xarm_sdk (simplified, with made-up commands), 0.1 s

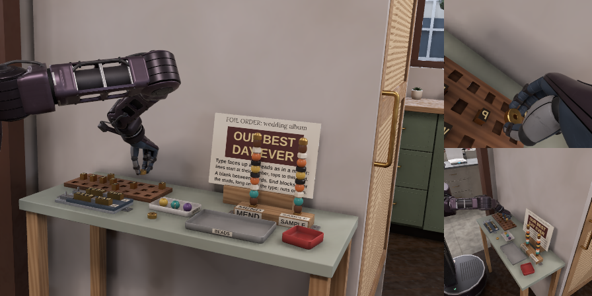R 526 -133 71, 0 0 -100, 100 0 0, 17, tips 13 25 104, 20 54 105, 4 55 105, -8 34 48, -18 34 44. Base. Camera -601 -1058 462, 84 49 -21, 51 -86 5
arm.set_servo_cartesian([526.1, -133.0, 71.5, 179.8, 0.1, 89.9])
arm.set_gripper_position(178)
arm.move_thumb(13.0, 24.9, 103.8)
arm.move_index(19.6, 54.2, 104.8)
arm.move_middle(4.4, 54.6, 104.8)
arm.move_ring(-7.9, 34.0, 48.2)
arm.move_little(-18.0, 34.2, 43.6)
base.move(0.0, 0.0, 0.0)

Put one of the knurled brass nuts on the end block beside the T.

arm.set_servo_cartesian([475.7, -87.9, 71.8, 180.5, 0.0, 106.3])
arm.set_gripper_position(25)
arm.move_thumb(13.5, 40.7, 98.8)
arm.move_index(18.6, 46.7, 102.7)
arm.move_middle(4.4, 46.1, 101.6)
arm.move_ring(-8.1, 33.8, 48.4)
arm.move_little(-17.7, 34.3, 43.4)
base.move(0.0, 0.1, 0.0)
